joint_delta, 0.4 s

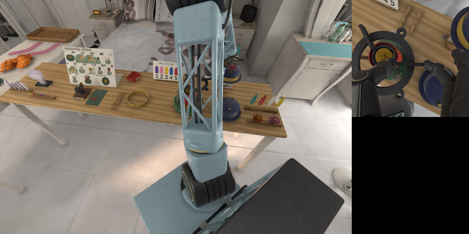R joints 15 25 -42 119 69 35 3, 538 -455 259, 47 -13 -87, -35 -94 -4, 57, tips 0 -42 176, 30 95 176, 0 38 178, -30 94 176. Torso joints 567. Base. Camera 2 160 871, 50 -35 -79, -57 -82 0

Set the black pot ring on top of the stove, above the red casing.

R503526533483528503483485t500533490i500500500m500453481r500500500 B500500500
